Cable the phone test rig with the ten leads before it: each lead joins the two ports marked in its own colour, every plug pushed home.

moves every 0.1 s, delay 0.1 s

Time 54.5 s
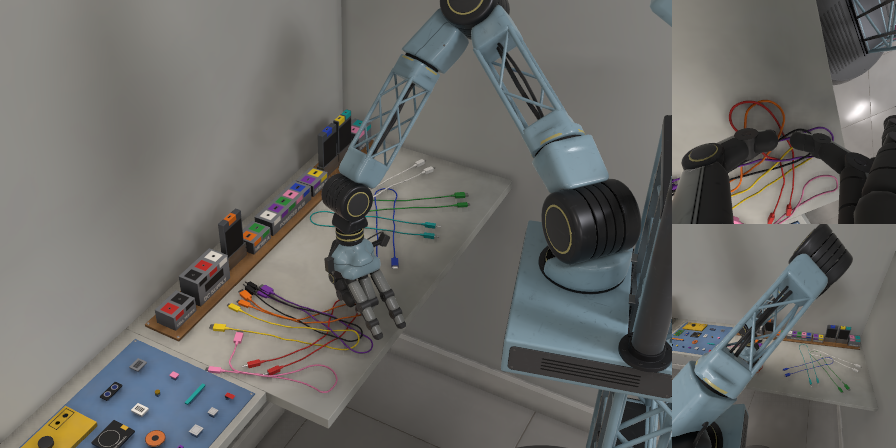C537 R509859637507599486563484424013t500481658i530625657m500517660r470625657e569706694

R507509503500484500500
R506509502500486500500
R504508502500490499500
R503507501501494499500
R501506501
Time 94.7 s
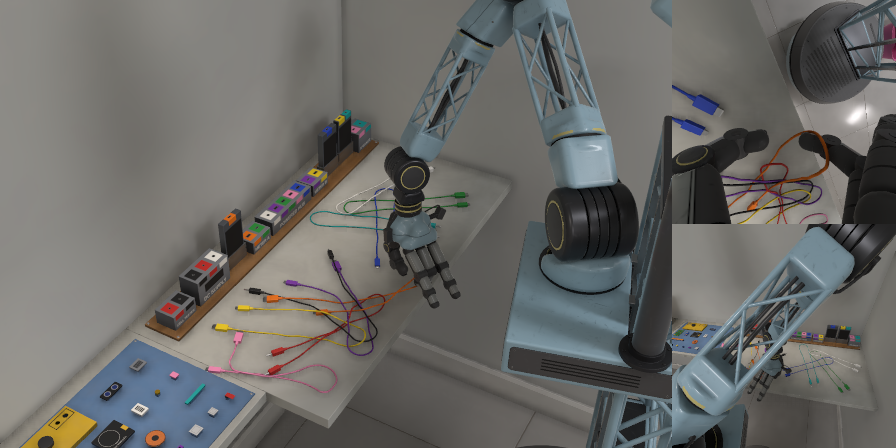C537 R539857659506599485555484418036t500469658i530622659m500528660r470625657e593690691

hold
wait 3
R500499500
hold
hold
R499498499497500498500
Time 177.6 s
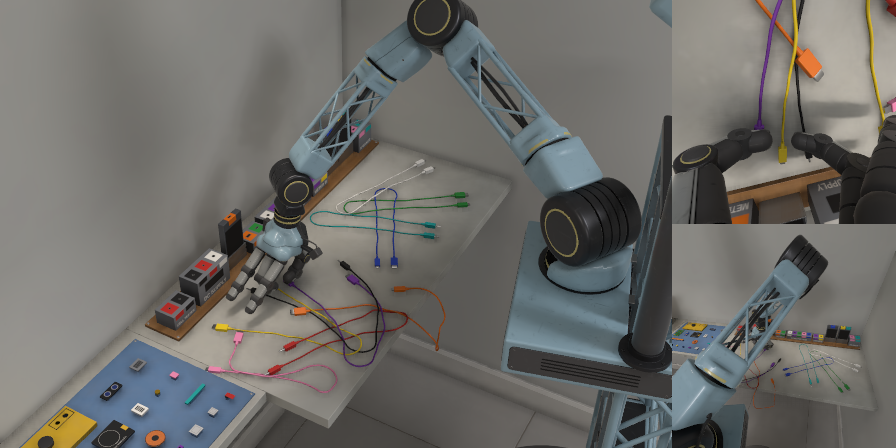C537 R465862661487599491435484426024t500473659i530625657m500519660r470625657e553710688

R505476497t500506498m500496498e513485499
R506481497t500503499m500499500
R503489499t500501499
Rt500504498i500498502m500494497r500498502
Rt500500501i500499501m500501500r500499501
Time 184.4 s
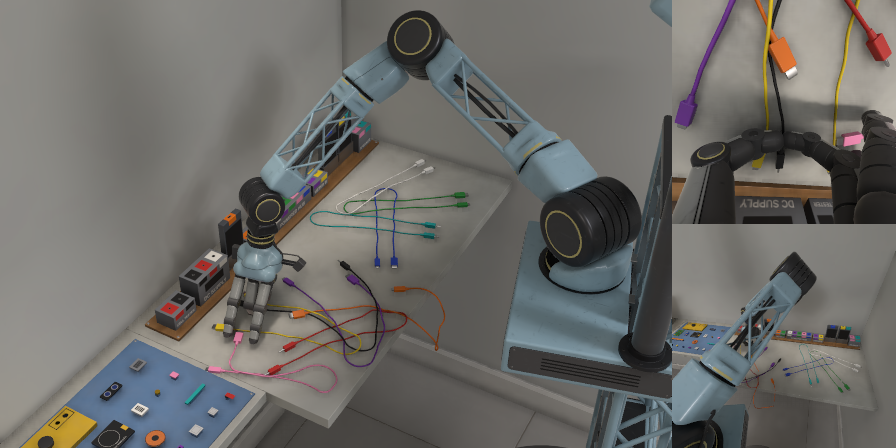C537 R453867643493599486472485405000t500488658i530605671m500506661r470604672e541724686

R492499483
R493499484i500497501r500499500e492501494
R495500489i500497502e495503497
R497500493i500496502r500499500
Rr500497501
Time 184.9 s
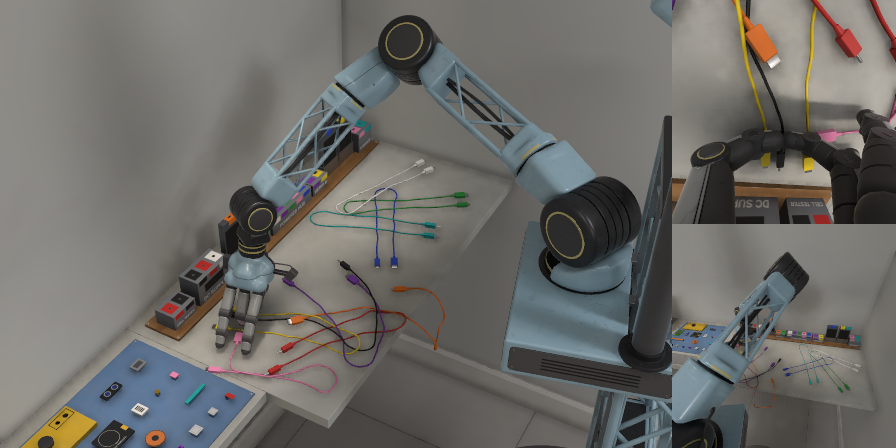C537 R449867636493599486472484405000t500488658i530601674m500506661r470599675e537724683

Ri500498500
R500500500i500498500r500497501
Ri500497501r500498501
hold
hold
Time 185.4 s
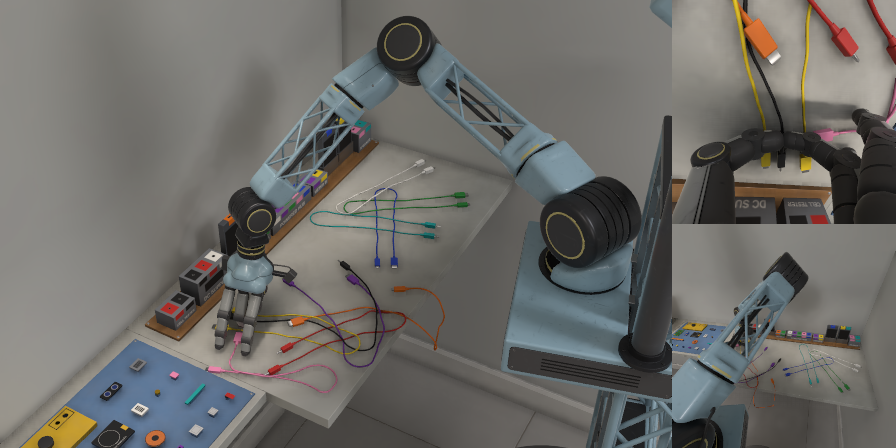C537 R449867635492599486472484405000t500488658i530596676m500506661r470595676e537724682

hold
R499498500
R498496500
R495493500
R492493499
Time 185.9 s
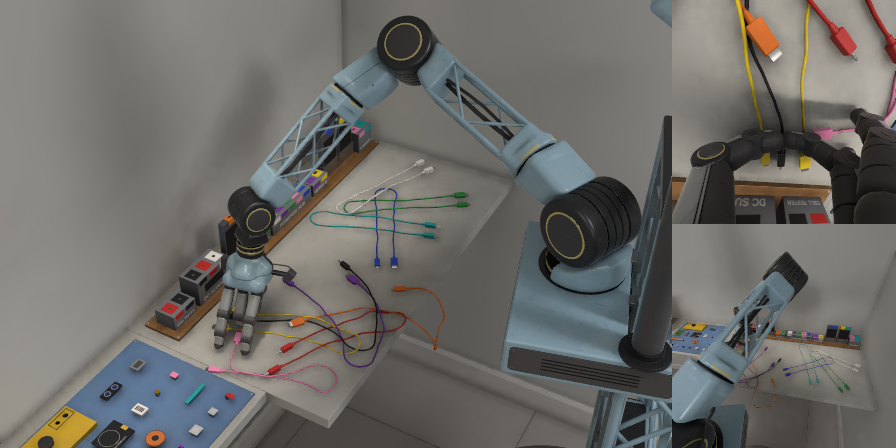C537 R448865635492599486472484405000t500488658i530595676m500506661r470595676e537724682

R490494498
R489495497
R489496497
R490497496
R493499497
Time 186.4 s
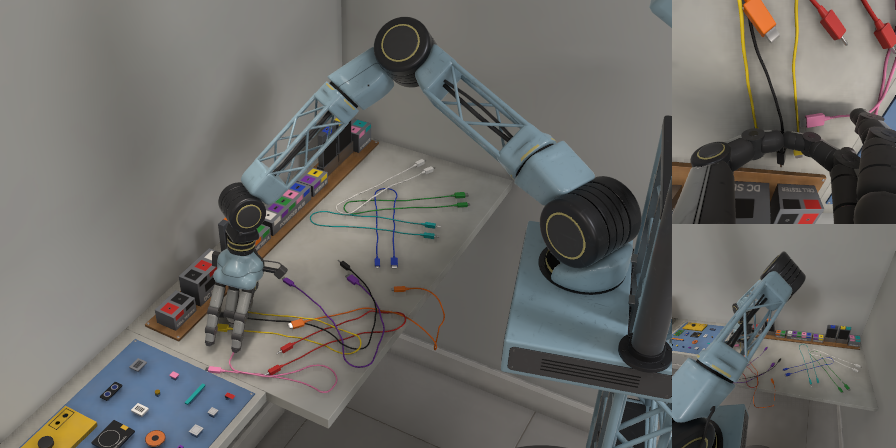C537 R443863634493599486472484405000t500488658i530595676m500506661r470595676e534725680

R495499498
hold
hold
hold
hold
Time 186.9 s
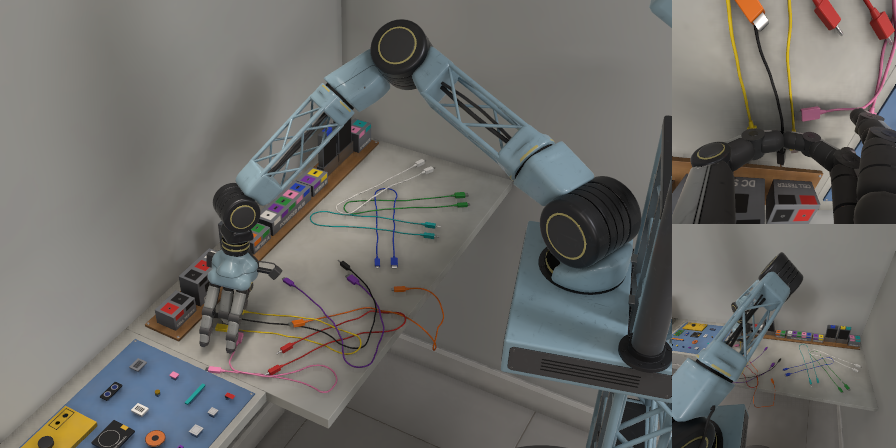C537 R441863633493599486472484405000t500488658i530595676m500506661r470595676e533725680

hold
hold
hold
R500497498
R499493496
R499489494500498500500
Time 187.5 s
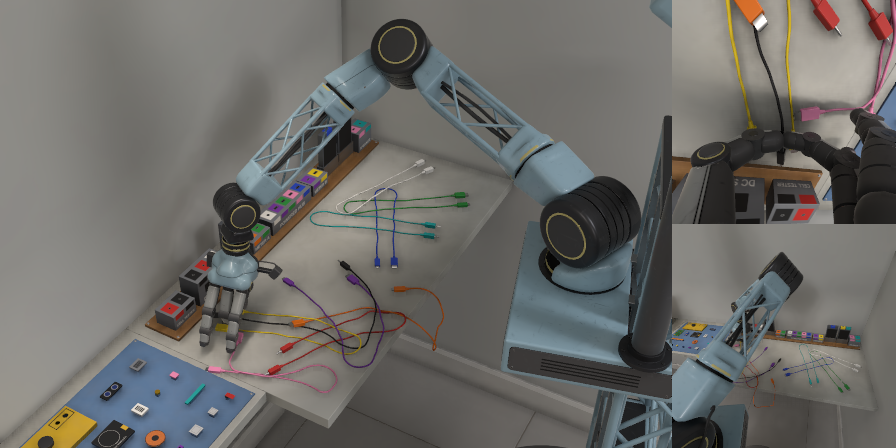C537 R441861632492599486472484405000t500488658i530595676m500506661r470595676e533724679

R500486493500497500500
R501484492500495500500e503494500
R501484491500494500500e503495501
R501484491500493500500e503495501
R503485492500493500500
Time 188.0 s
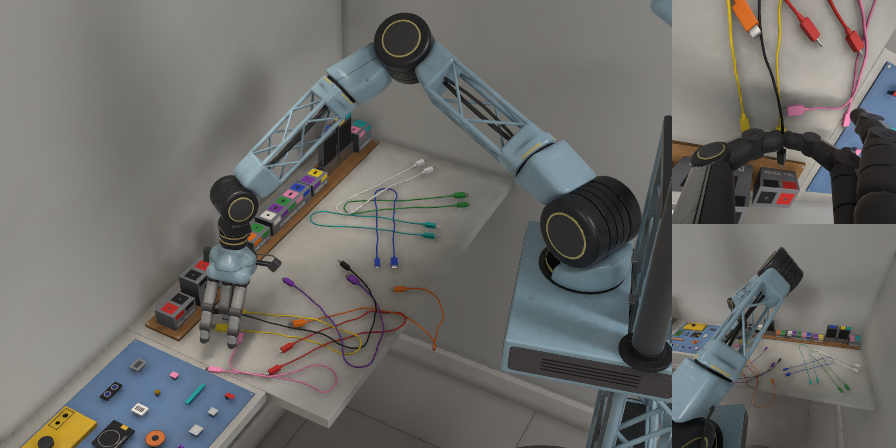C537 R441853628494599485481484403000t500488658i530595676m500506661r470595676e535721679

R503485492500495500500
R503486493
R503489495
R503493497
hold
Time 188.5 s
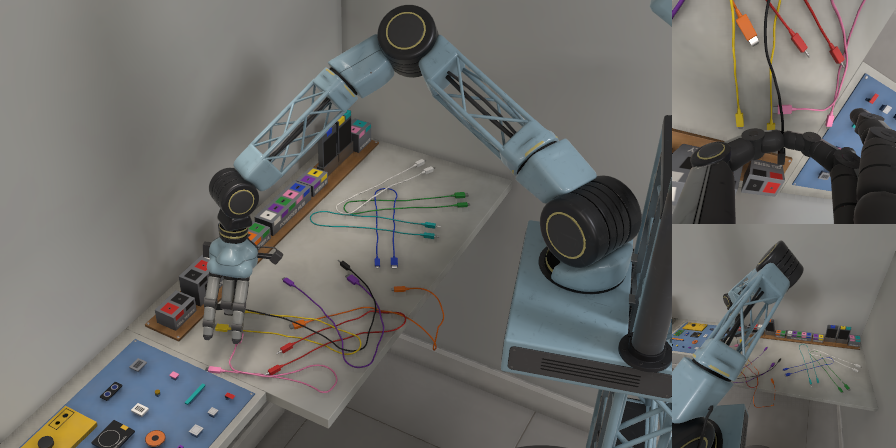C537 R443847625494599485485484402000t500488658i530595676m500506661r470595676e536717678

hold
R499500500500499500500
hold
R500500500
hold
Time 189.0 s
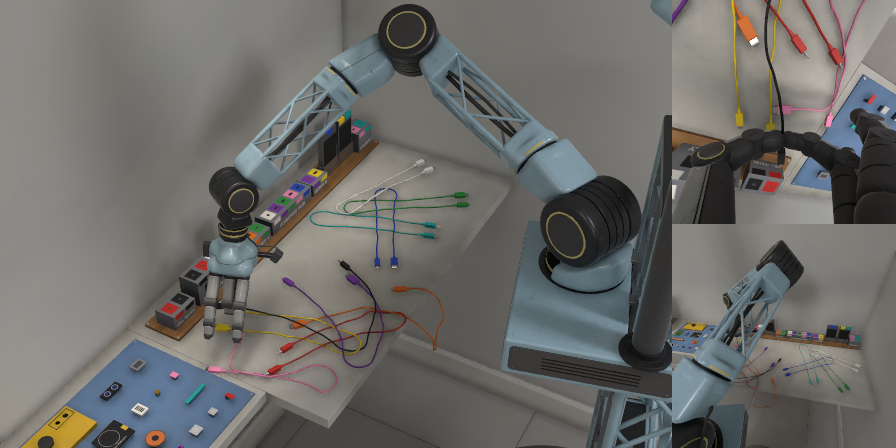C537 R443847625494599485486484402000t500488658i530595676m500506661r470595676e536716678

hold
hold
R502495503
R505491507
R509487514500501500500
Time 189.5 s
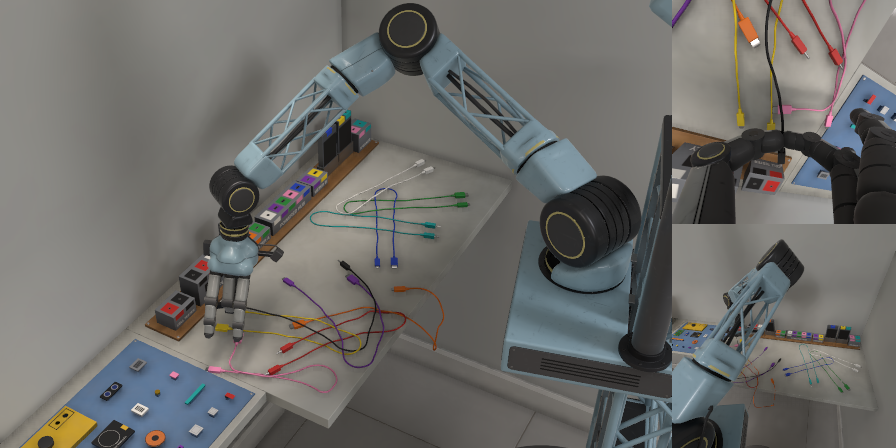C537 R444845626494599485486484402000t500488658i530595676m500506661r470595676e538715679

R513486520500502500500
R515487523500505500500e522490511
R516489525500508500500
R516492526499510499500
R516493526499512499500
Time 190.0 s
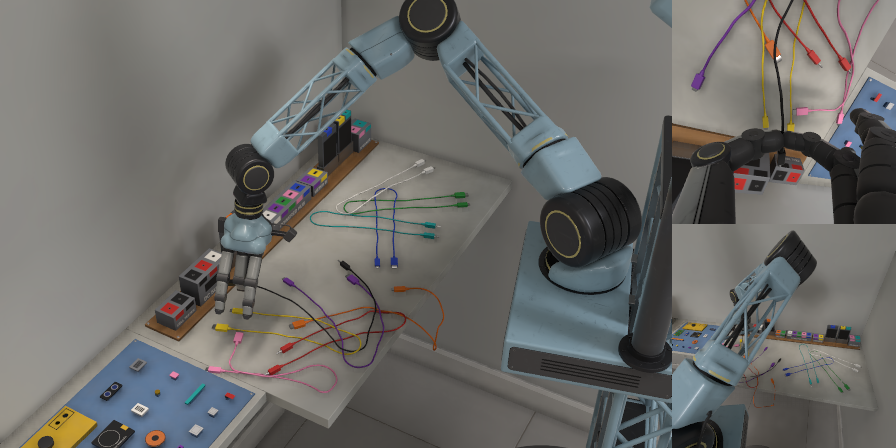C537 R451839638493599486476484404000t500488658i530595676m500506661r470595676e549709684

R516496527500514500500
R517498527500515500500
R517499527500516500500e519487504
R516500527500518500500e517488503
R517501527500518500500e515488501
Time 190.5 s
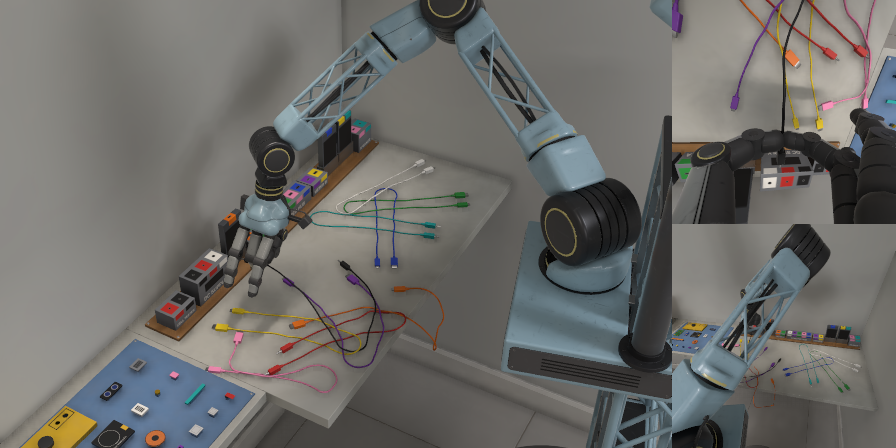C537 R459838651489599488453484413000t500488658i530595676m500506661r470595676e557703686

R516502526500518500500e514488500
R516504526500517499500e512490499
R516505527500517500500e511491499
R516507526501516500500e510493500
R516509525501515500500e508495501
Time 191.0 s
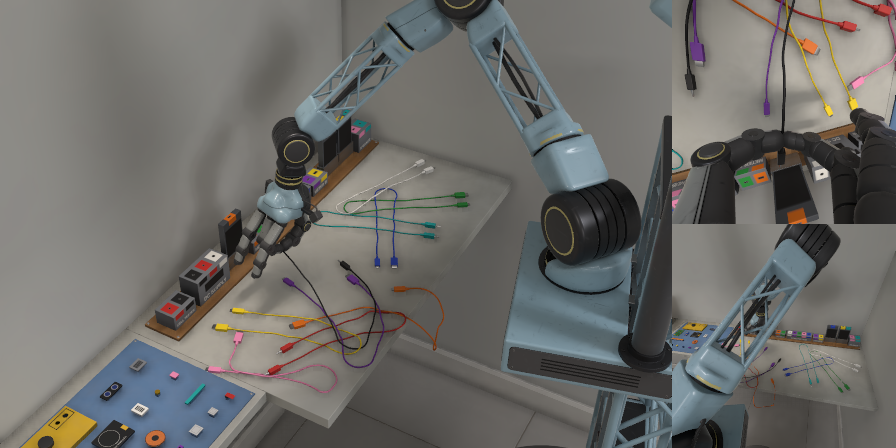C537 R468840667486599492426484435000t500488658i530595676m500506661r470595676e565696686

R514514524500513500500e505499502
R512518522500511500500e502503503
R510522519500508500500e498508504
R507524516500506500500e495511505
R505526514e494514507
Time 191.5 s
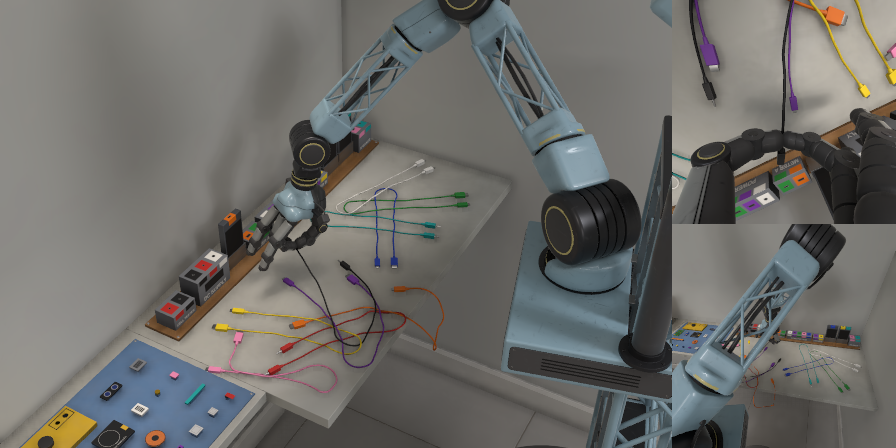C537 R473850678485599495415484450000t500488658i530595676m500506661r470595676e566699688

R503528512e493517508
R501528510e491518507
R500526506500501500500e490517505
R499519504e492512503
R499512502e494508501
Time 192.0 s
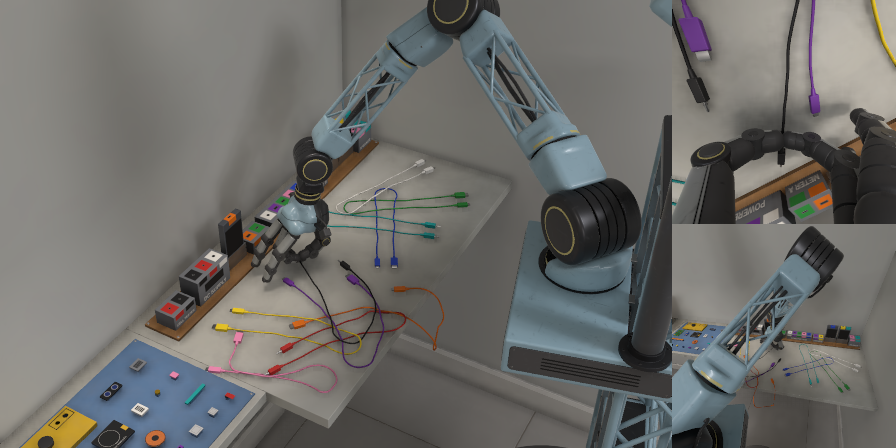C537 R474864682485599494414484451000t500488658i530595676m500506661r470595676e562708692

R499505501e497503500
Re499500500
hold
hold
hold
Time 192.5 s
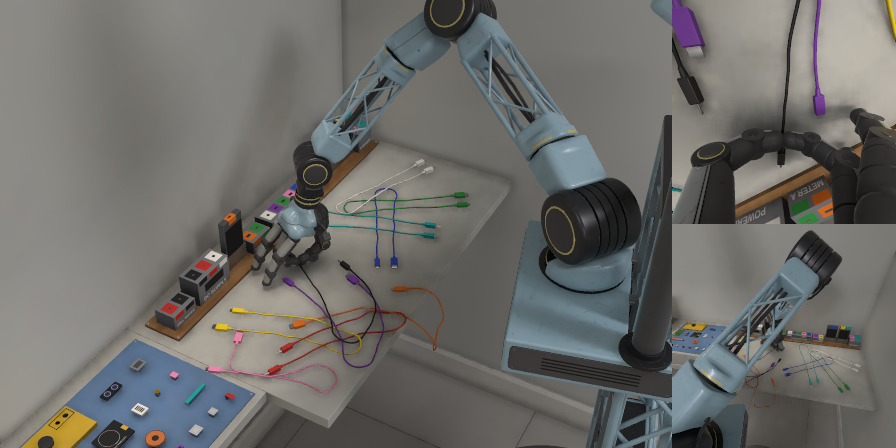C537 R474865682485599495414484451000t500488658i530595676m500506661r470595676e561709692

hold
hold
R501497502
R502494504
R504491507500501500500
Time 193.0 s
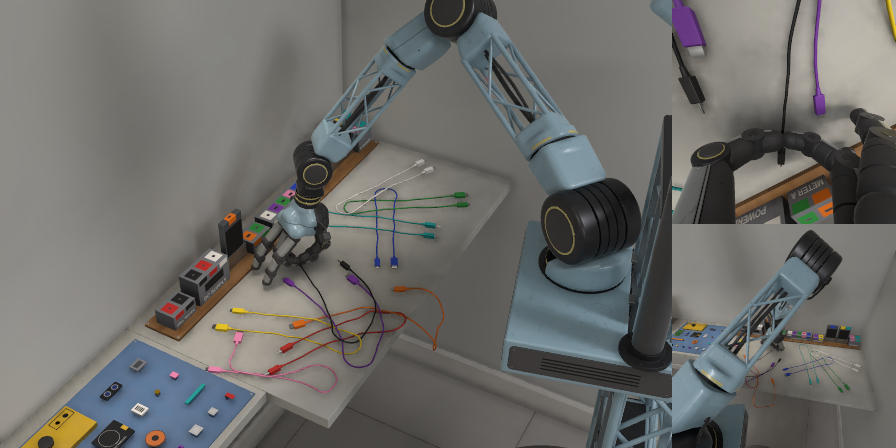C537 R474864683485599495414484451000t500488658i530595676m500506661r470595676e562708692

R505489510500503500500
R505489513501505500500
R506490515500506500500
R507494515500507500500
R507498516500507500500e509499503
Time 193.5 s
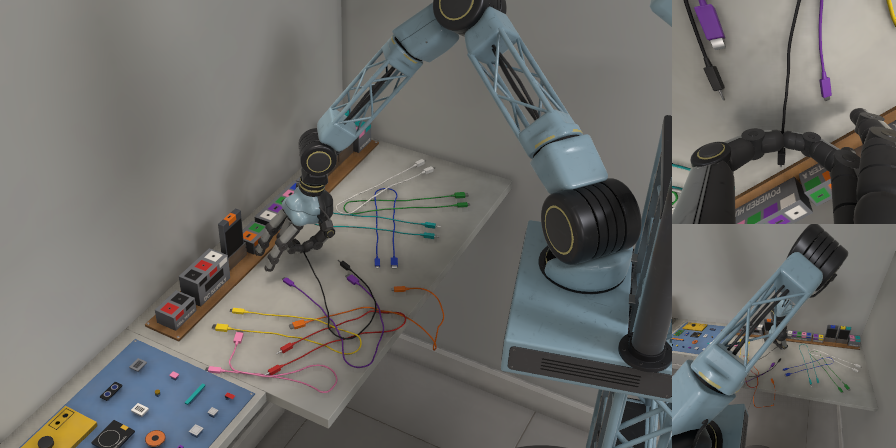C537 R477860689485599496411484458000t500488658i530595676m500506661r470595676e566705692

R506501515
R506504514500502500500
R504505509
R502504504500501500500
R500502502
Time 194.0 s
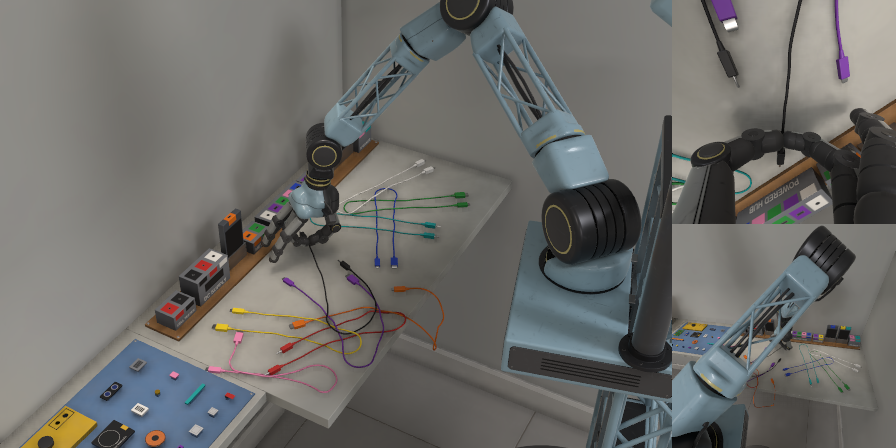C537 R479861696484599497408484463000t500488658i530595676m500506661r470595676e569706694

hold
hold
hold
hold
hold
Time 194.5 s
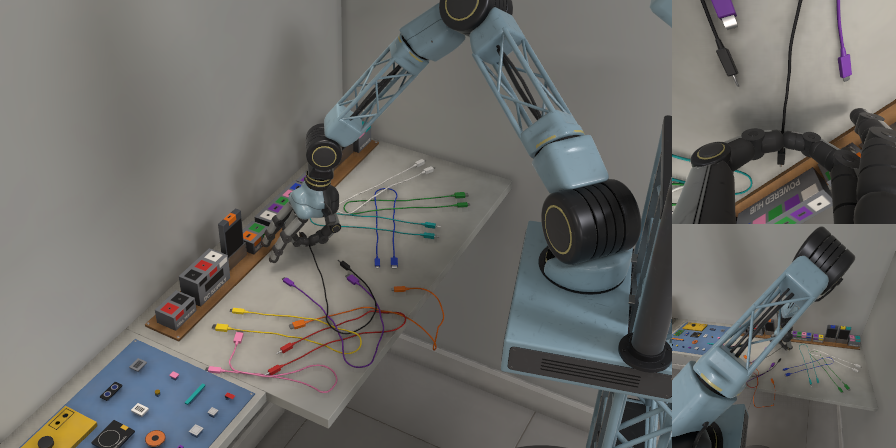C537 R479861696484599497408484463000t500488658i530595676m500506661r470595676e569707694

hold
R499499497
R496499494
R493500490500497500500
R491502487500494500500
R491504486500491500500
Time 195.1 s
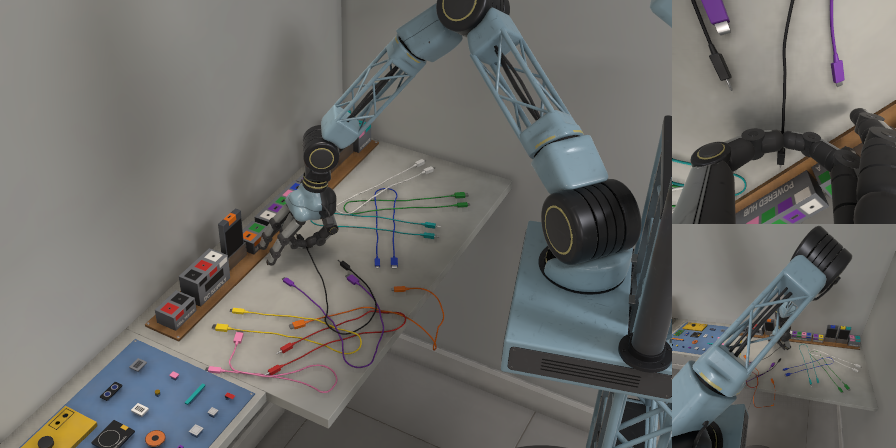C537 R477861692484599497410484460000t500488658i530595676m500506661r470595676e567707693

R492506486500489500500
R493509488500491500500
R495511491500494500500
R497510494
R499506497m500480486
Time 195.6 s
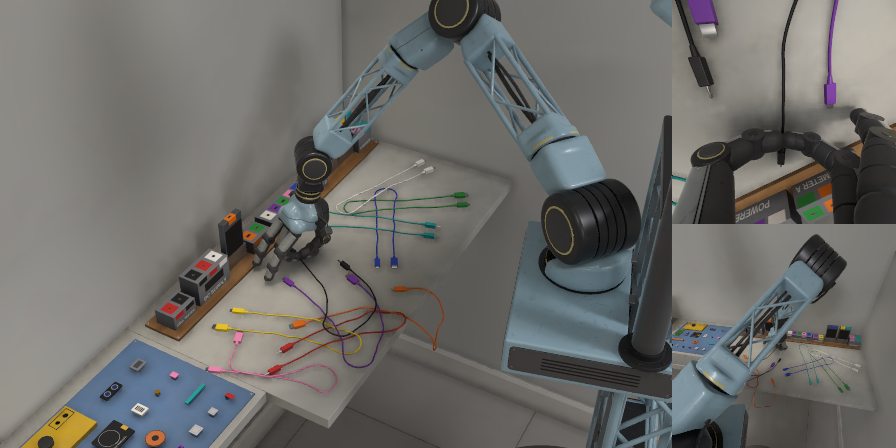C537 R474866687485599494416485448000t500488658i530595676m500506661r470595676e563711694

R500502499t500507495i500508496m500487490r500508496
Rt500498498i500517491m500501496r500517491
Rt500492500i500522487m500511498r500521487
Rt500491500i500522485m500513499r500518488
Rr500514489
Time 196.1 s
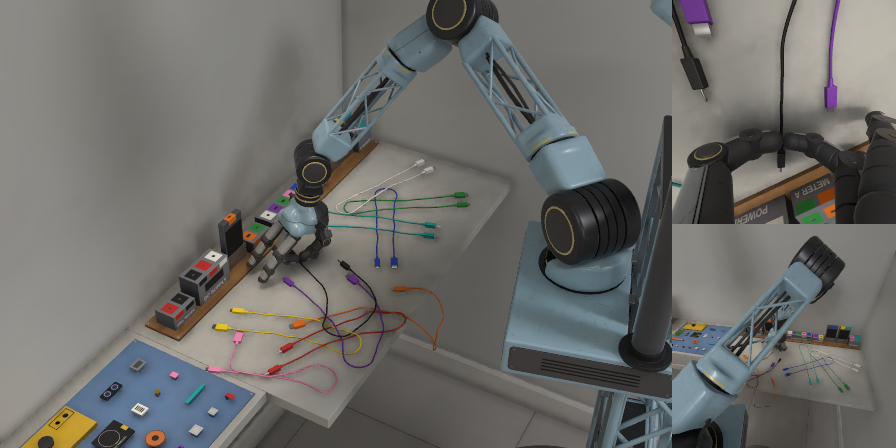C537 R474867686485599495416484448009t500483658i530617663m500514659r470615665e563712694

Rm500505501r500509492
Ri500503497m500501500
hold
R500495500t500499500m500501500e504499502
R501490500
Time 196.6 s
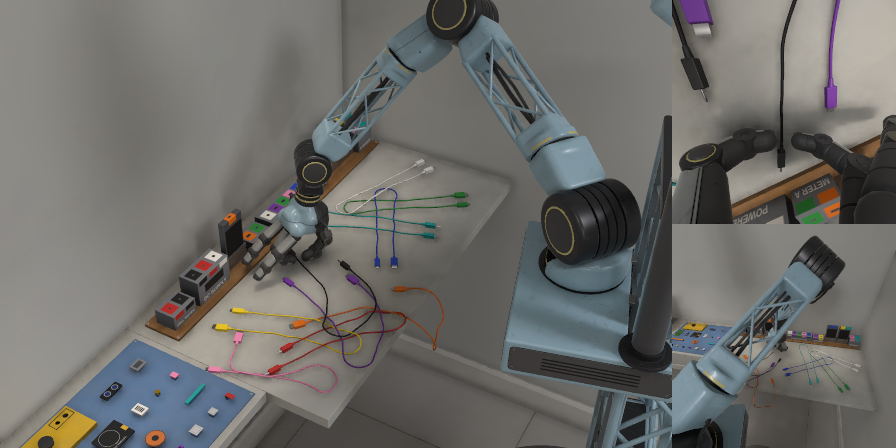C537 R474866686485599495416485448017t500479658i530624657m500519660r470624657e563711694

R502484499
R503482498
R502487498
hold
hold
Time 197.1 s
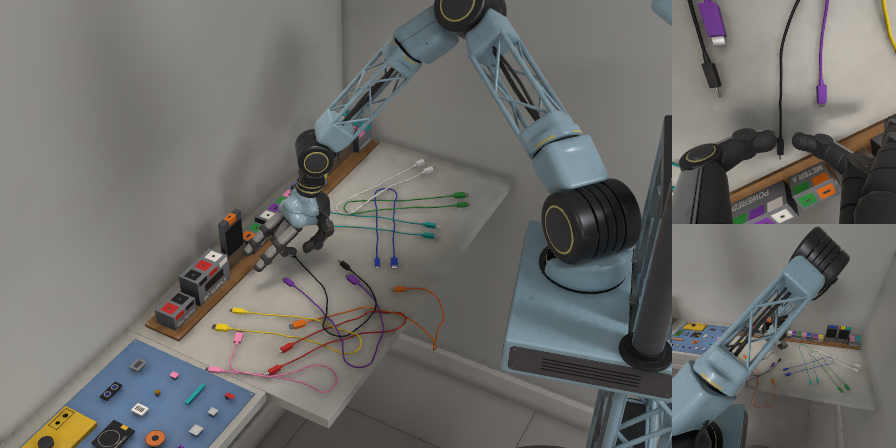C537 R475860686485599495416484448018t500479657i530625657m500520660r470624657e566707693

hold
hold
hold
hold
R506493498
R514486496t500504498i500497502m500494497r500499502
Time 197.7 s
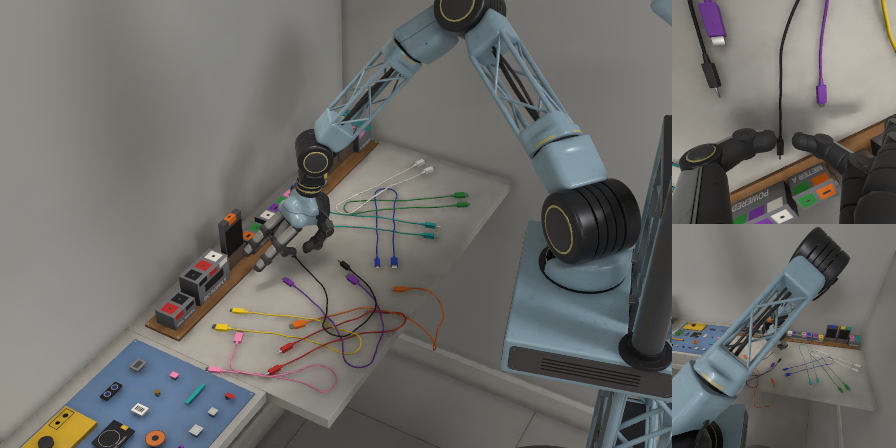C537 R476859686485599494416484448018t500479657i530625657m500520660r470624657e567706693

R528481492500499500500t500501500i500500501m500499500r500501500
R540481489501498499500t500503499i500500501m500496498r500499501e527471492
R546484487501496498500t500507497i500496503m500489495r500495504
R547489486502494497500t500501500i500499500m500498500r500499500
R543502488502494496500t500498502i500502498m500503503r500503497
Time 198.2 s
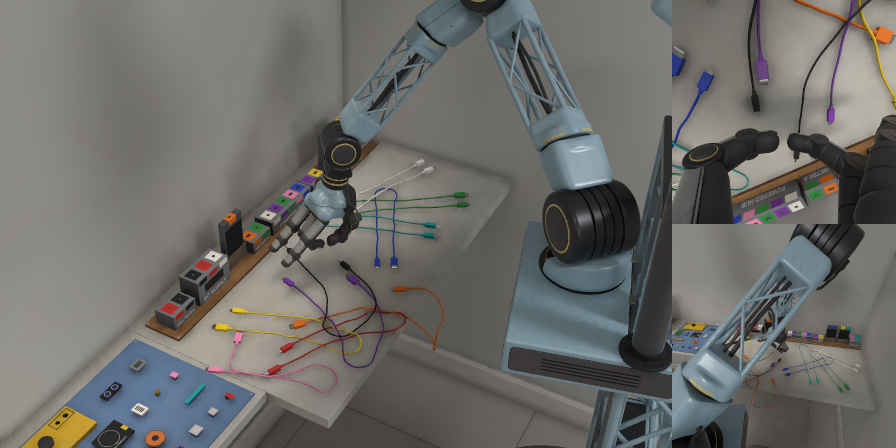C537 R495850680487599496419487443004t500484655i530619662m500511656r470618663e579691688

R536514490501495496500i500505496r500503497
R522518494500497497500m500504502e497504502
R509515497500498499500i500504496e495507504
R501509499
hold
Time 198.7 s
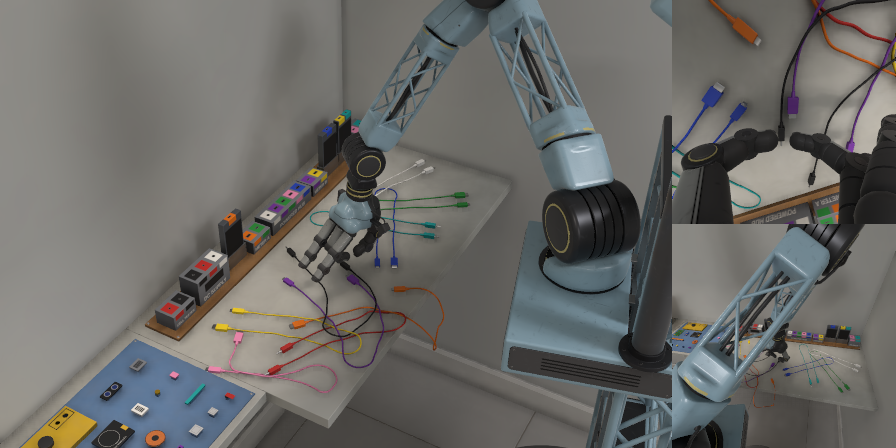C537 R506857677490599497422490439014t500480658i530624658m500517660r470616665e578691688

Ri500501499r500506495
hold
hold
Rr500505496
Rr500505496
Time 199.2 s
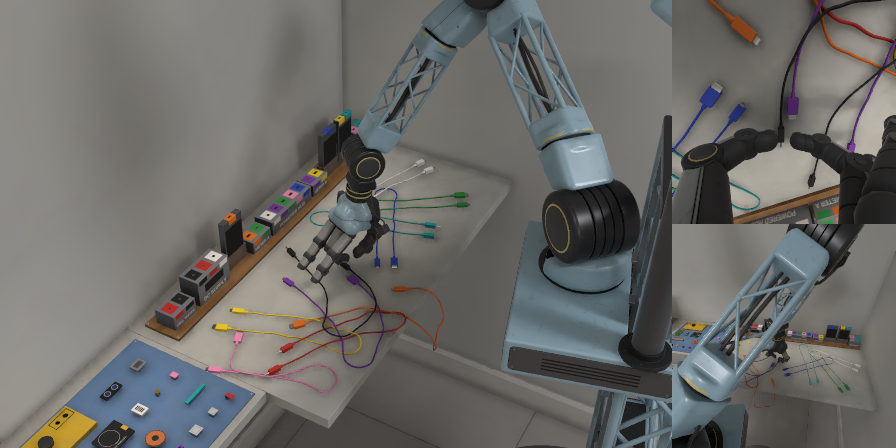C537 R505857678490599497422490439014t500480658i530625657m500517660r470619662e577691688

Rr500505496
Rr500504496
hold
Rt500499500m500501500
R498504503
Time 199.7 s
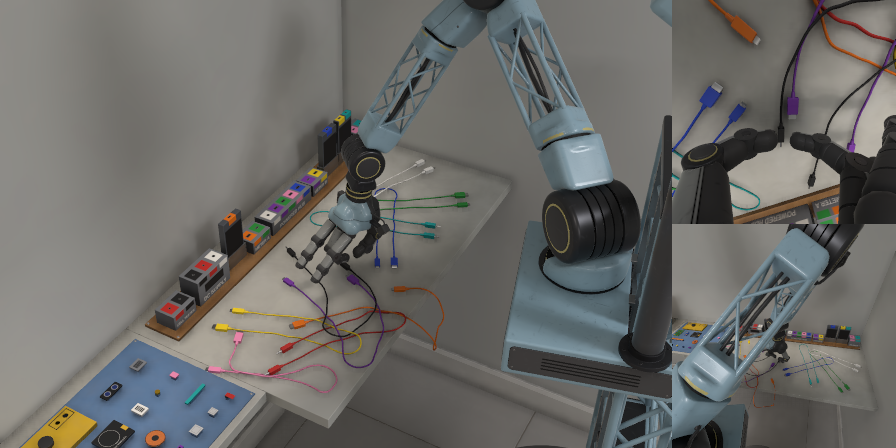C537 R505857678490599497421490439014t500480658i530625657m500517660r470624657e577691688

R495508506500499500500
R493510508500498500500
R493510508500498500500
R494510507
R495511505500499500500
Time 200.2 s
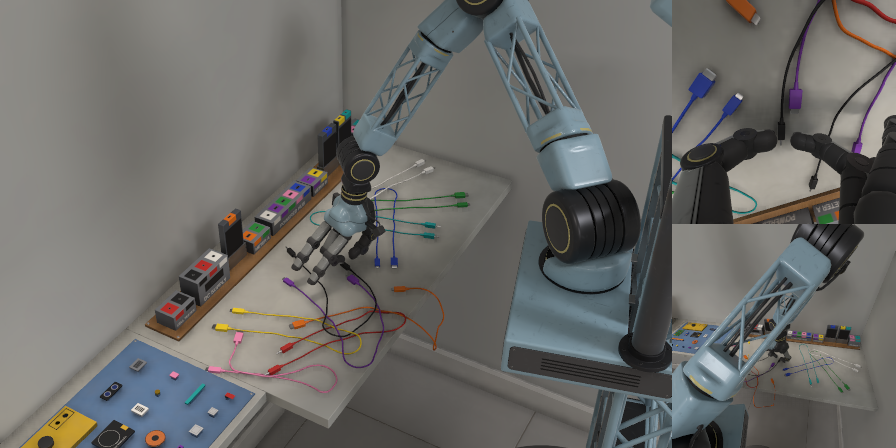C537 R502862681490599496423490437016t500479658i530625657m500518660r470624657e575697691

R496510504
R498508502
R500507500
R500506499
R500505500
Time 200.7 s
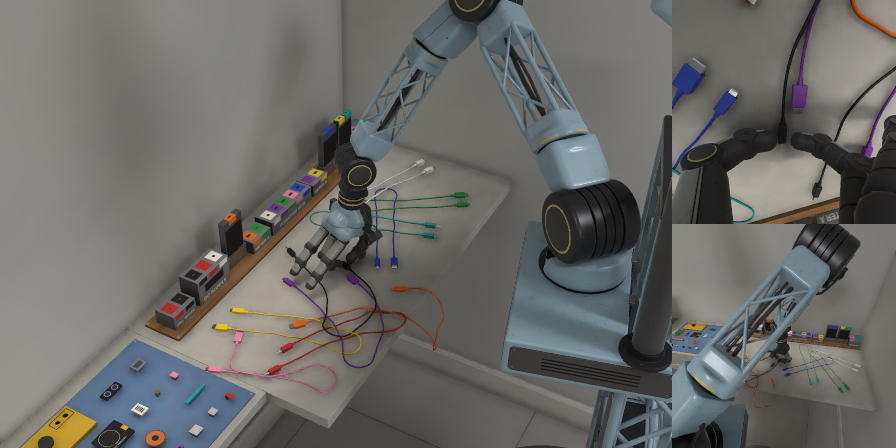C537 R501866682491599496423490437016t500479658i530625657m500518660r470624657e573700692

R500505500
R500504500
R500503500
hold
hold
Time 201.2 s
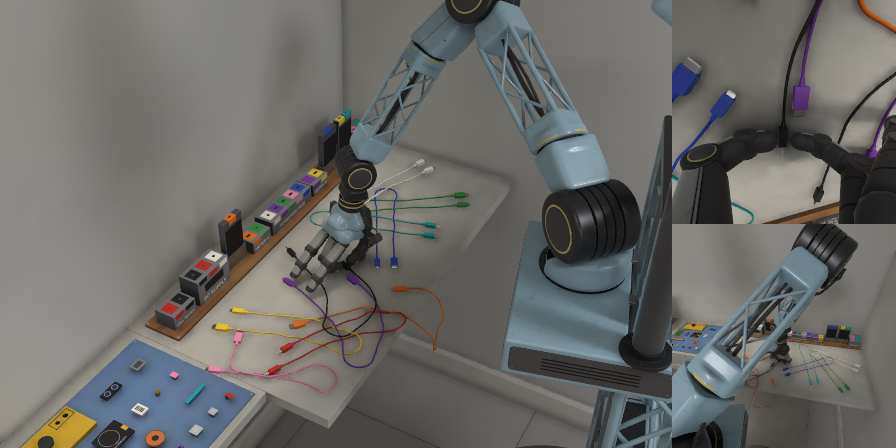C537 R501867682491600497423491437015t500480657i530625657m500518660r470624657e572701692

hold
hold
Rt500499502
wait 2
Rt500498502
Rt500500502m500498500
Rt500504501m500495500
hold
Rt500504501m500495500
Rt500498501m500499500
Rt500502499i500497503m500493496r500497503
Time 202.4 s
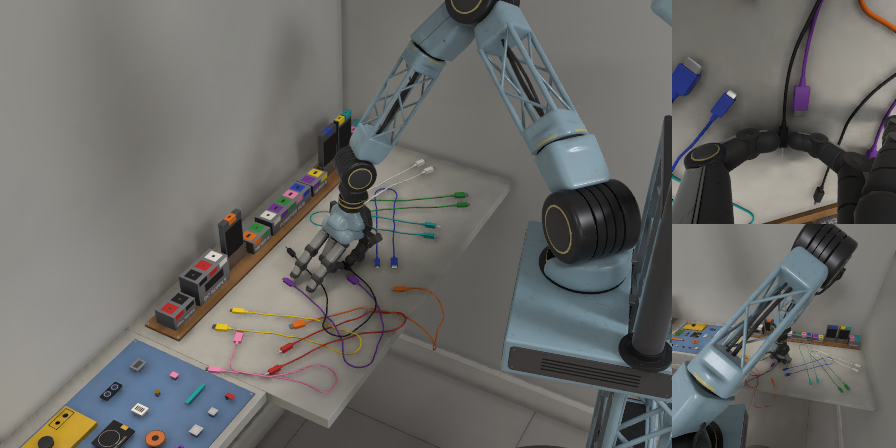C537 R501867682491600497423491436008t500483657i530625657m500514661r470624657e572701692

Rt500506496i500493506m500486491r500493506
Rt500510495i500493506m500482489r500493506
R500500499i500492506m500484490r500492506
R500498499t500510495i500492506m500484491r500492506
R500496500i500492506r500492506e505499502
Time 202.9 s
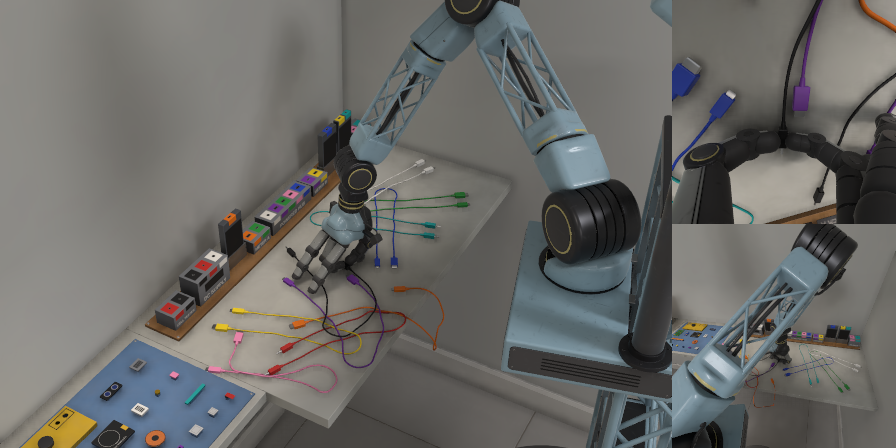C537 R501868682491599496423490436005t500483656i530616664m500512659r470616664e572701692

R500492500t500510495i500492505r500492505e507497501
R500489499i500492505r500492505e507494499
R498484496i500492505r500492505e506490496
R497481493i500492505r500492505e506488494
R496479491i500493504r500493504e506487493
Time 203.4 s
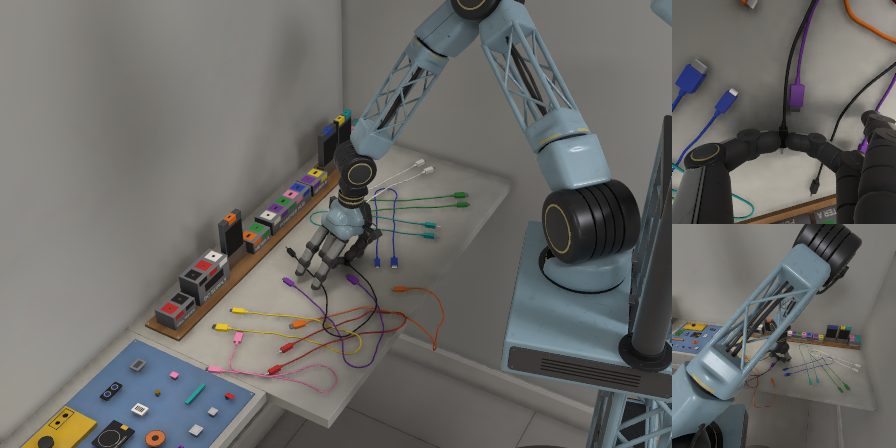C537 R501862681490599496423490437005t500484656i530604672m500512659r470604672e575697691

R493480489
R491482488499500501500
R489484487
R487488486499501501500i500498501r500499500
R484493485499501501500
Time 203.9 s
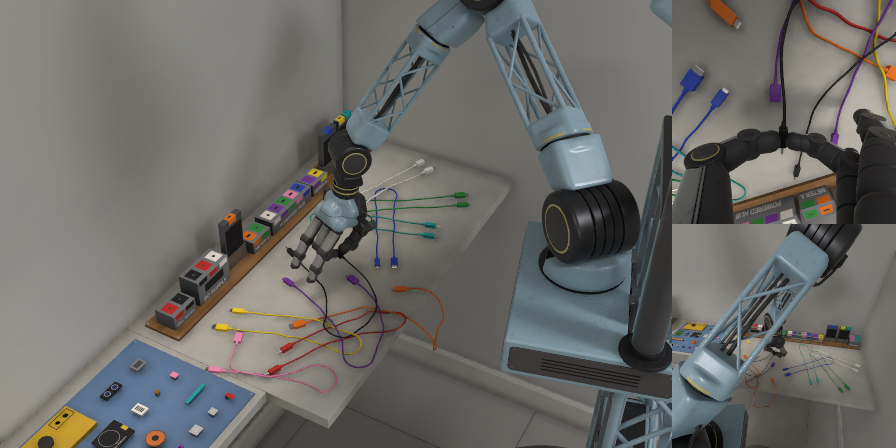C537 R497852675489599496423489437005t500484656i530599675m500512659r470598675e575691687

R481499486499501501500
R481504489498501501500r500497501
R483510497498501502500
R486514505
R491516512e496518511
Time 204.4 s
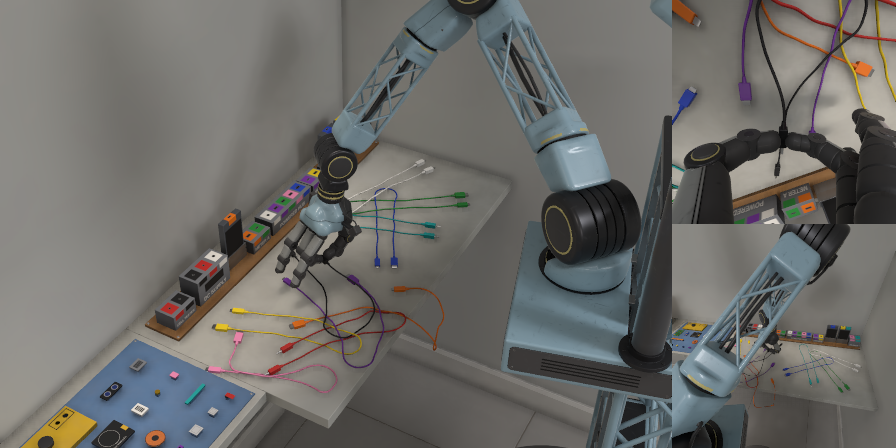C537 R487854670487599494422486439005t500484656i530597676m500512659r470595676e569696687

R494516516500501501500
R497515519
R499515518499501501500
R500515517
R501515515500500501500
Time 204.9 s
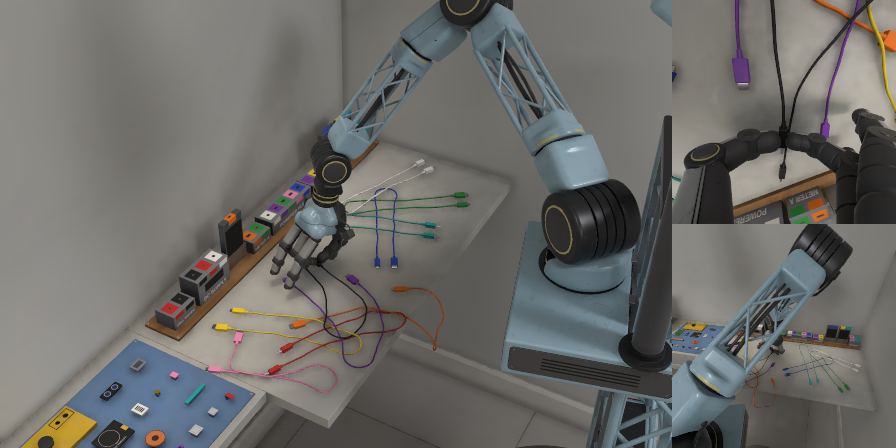C537 R485862679486599493422484440005t500484656i530597676m500512659r470595676e570705694

R500511510
R500507505t500508496m500488494
R500503503t500503499m500495498
Rt500499500m500499500
Rm500500499
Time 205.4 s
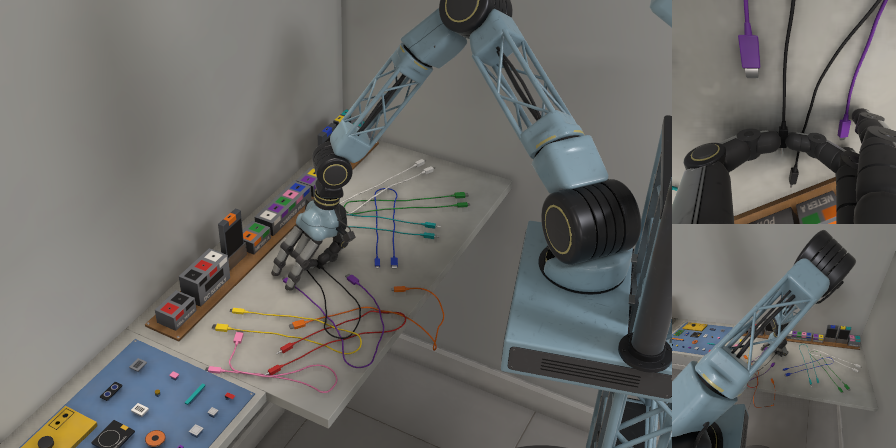C537 R485867683485599493422484440006t500483657i530597676m500513660r470595676e569708695

Rt500499499m500500499
Rt500499499m500501499
Rt500497499m500503499
Rt500494500i500509495m500507500r500510495
Rt500495501i500516490r500517491
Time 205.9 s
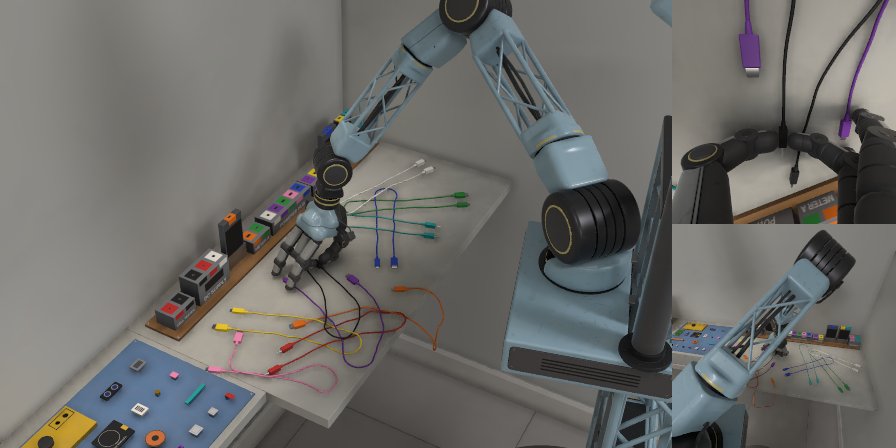C537 R485867683485599493422484440012t500480656i530597676m500515659r470595676e569708695

Rt500498501i500516490m500504501r500517490
R500499500i500516489r500516489
R500495500t500499501i500513490m500501501r500514489
R501490499m500501500r500511492
R502484498i500505495m500501500r500507495
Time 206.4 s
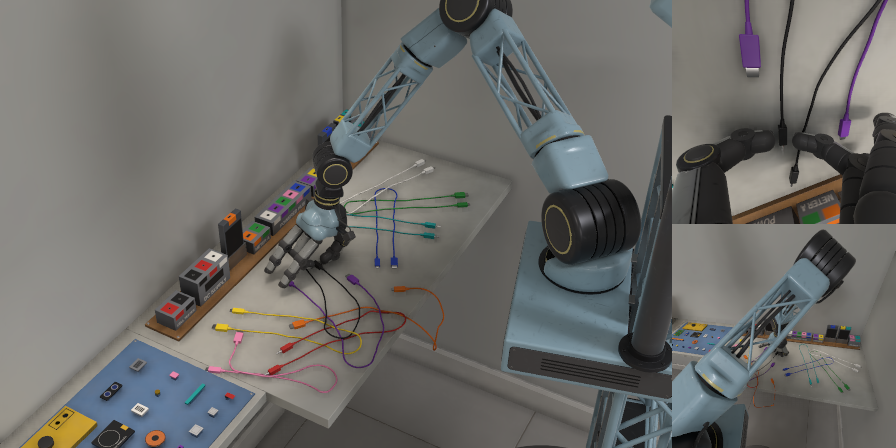C537 R485865683485599493422484439021t500477657i530621660m500520660r470620661e570707695

R504480498t500501500i500503497m500499500e511488498
R504479496t500503499i500501500m500496498r500499500e511487497
R502481495t500502500i500501499m500499500r500500499e509488496
R500488495t500503499i500498502m500495498r500501499e504493497
Rt500500501i500501500m500501501r500505496e502498499
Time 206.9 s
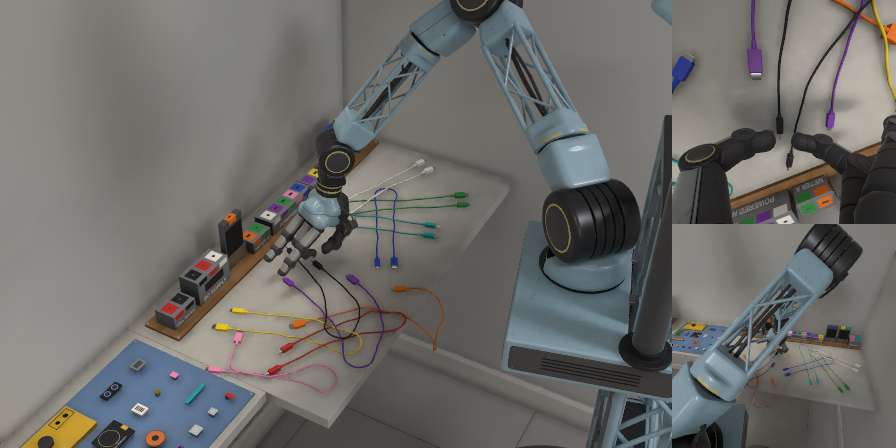C537 R486856681485599493422484440018t500478657i530624657m500519659r470620661e575700693

hold
hold
R500500500r500501499
hold
hold
hold
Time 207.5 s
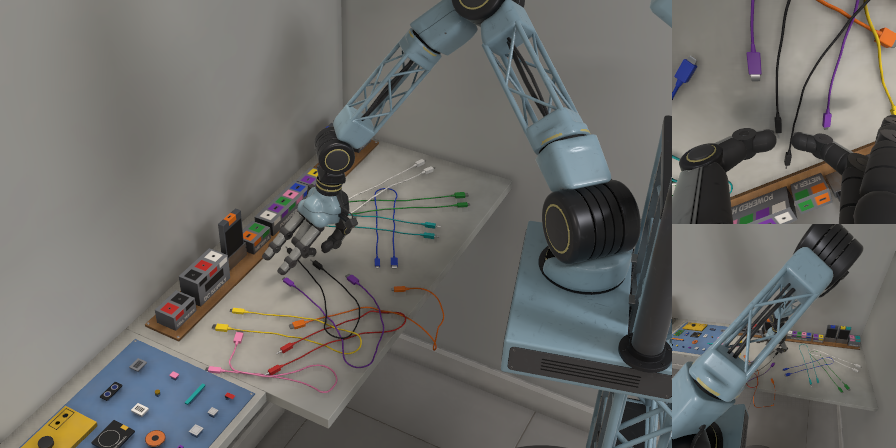C537 R486855681485599493422484440018t500478658i530624658m500519660r470625657e575701693

R496492495t500501500m500499500
R490485489t500504498i500499501m500494498r500498502
R479482478501497499500t500502500i500501499m500499500r500500499
R470486469502493497500t500503498i500500499m500496498r500499501e473496486
R468501468503490496500t500500501i500501499m500501501r500501499e463507487
